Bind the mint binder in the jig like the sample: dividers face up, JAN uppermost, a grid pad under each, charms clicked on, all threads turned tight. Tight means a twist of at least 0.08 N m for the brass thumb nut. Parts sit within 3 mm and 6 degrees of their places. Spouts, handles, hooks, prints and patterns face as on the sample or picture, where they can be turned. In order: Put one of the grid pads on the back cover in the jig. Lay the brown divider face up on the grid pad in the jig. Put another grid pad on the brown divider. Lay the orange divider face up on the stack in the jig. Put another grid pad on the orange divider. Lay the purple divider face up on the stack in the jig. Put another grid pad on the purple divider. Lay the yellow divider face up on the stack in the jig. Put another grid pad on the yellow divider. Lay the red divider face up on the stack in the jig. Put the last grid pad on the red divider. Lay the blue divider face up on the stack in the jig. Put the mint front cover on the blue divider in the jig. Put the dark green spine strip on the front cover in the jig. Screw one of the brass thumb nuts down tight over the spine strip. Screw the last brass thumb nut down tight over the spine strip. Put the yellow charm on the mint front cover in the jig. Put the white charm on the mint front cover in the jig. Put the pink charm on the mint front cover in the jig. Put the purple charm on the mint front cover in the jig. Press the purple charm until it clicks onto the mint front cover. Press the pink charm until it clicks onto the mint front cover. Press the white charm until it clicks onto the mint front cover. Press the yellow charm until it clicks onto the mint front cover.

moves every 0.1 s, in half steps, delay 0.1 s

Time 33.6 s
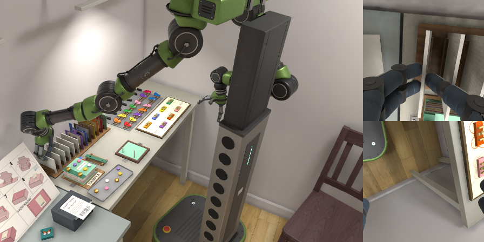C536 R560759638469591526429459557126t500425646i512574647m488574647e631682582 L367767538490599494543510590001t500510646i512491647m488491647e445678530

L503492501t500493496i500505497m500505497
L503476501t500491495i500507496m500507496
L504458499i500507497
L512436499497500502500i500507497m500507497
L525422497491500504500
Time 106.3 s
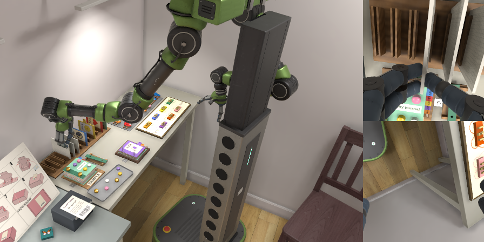C536 R560759638469591526429459557126t500425646i512574647m488574647e631682582 L386760556495599490543512590000t500508645i512492647m488492647e468695539

L586450491469500514500
L608470491459500518500
L615482491455498519500
L615490498455498519500
L613496505455498519500
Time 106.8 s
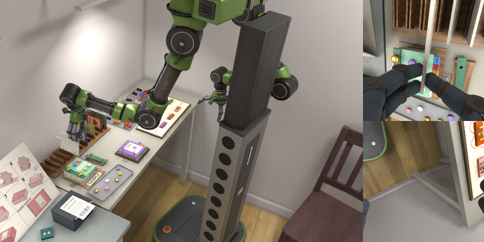C536 R560759638469591526429459557126t500425646i512574647m488574647e631682582 L401752554485594469540534585000t500509645i512492647m488492647e486703540

L612504518456500521500
L610512529456500521500
L609520541454500522500
L606526551454500522500
L605530557456500521500
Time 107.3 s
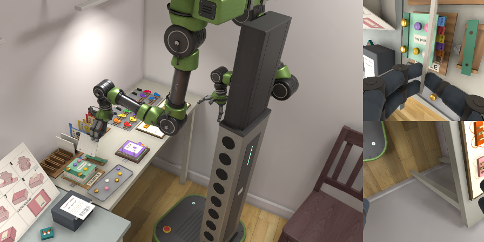C536 R560759638468591526429459557126t500425646i512574647m488574647e631682582 L426753558472574439531567567000t500509645i512492647m488492647e511707536

L604532559456500521500
L604534559456500521500
L604534559456502521500
L604534559456502521500
L604534559458500520500
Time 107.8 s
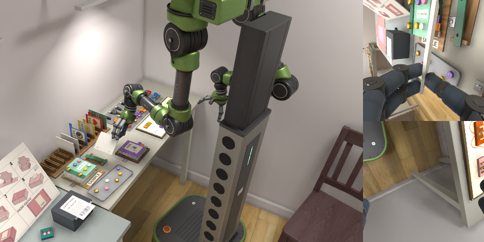C536 R560759638468591526429459557126t500425646i512574647m488574647e631682582 L445759568463549421521587544000t500509645i512492647m488492647e512707535

L603532558458500520500
L602532556458500520500
L591532551461500517500
L580534545467498516500
L555534530478498510500
